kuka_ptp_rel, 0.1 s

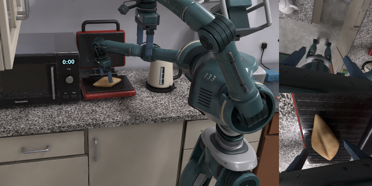R joints 59 65 -42 35 -123 98 -54, 370 -705 107, -22 -6 -97, 29 -96 -1, 104. L joints 149 6 -105 70 147 -105 63, 353 -11 526, 0 0 -100, 0 -100 0, 110. Torso joints 464. Camera 668 1105 915, -24 -86 -44, -97 24 5

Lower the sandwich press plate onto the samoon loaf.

R: PTP_REL {A1 1.82, A2 1.76, A3 -0.14, A4 3.81, A5 -1.03, A6 1.71, A7 1.61}
R: GRIP(101.1)
L: PTP_REL {A1 -0.04, A2 -0.03, A3 -0.02, A4 -0.07, A5 -0.02, A6 -0.02, A7 -0.04}
